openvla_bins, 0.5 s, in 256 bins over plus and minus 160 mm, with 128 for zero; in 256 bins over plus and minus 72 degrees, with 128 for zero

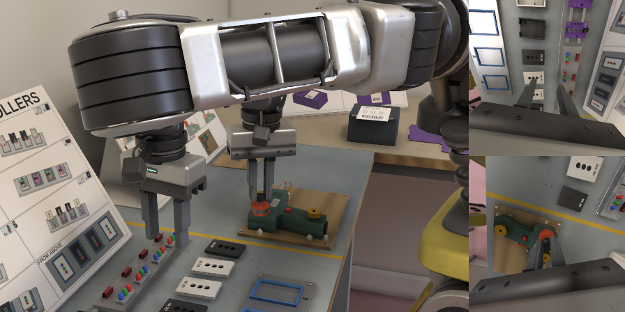R 45 63 994, 0 93 36, -98 7 -17, 15. L -96 111 806, 1 93 36, -87 -17 47, 41. Base. Camera 495, -1 -93 -36

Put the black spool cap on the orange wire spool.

128 133 130 128 128 128 21 128 128 128 128 128 128 95 128 128 128
